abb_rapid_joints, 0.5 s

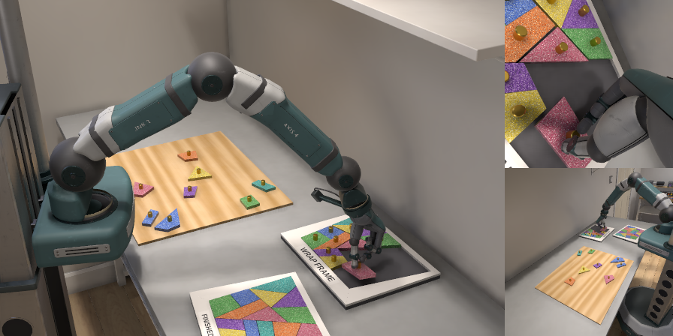R joints 3 53 85 20 -37, 672 -44 39, -17 -35 -92, 85 43 -32, 5, tips 20 20 126, 20 41 114, 5 40 64. Torso joints 628. Base. Camera 302 -1335 985, 8 88 -46, 99 -11 -4
MoveAbsJ [3.4,52.8,84.8,20.3,-36.7], vmax, fine, tool0;
g_MoveTo 5.2;
Set_thumb [20.4,20.0,125.7];
Set_index [19.6,40.6,113.9];
Set_middle [5.2,39.9,64.2];
Set_torso [628.0];
Set_base [0.0,0.0,0.0];

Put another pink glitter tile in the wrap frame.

MoveAbsJ [3.9,54.2,83.9,19.9,-36.6], vmax, fine, tool0;
g_MoveTo 0.0;
Set_thumb [20.1,24.4,125.1];
Set_index [20.3,37.9,112.1];
Set_middle [5.2,40.0,64.2];
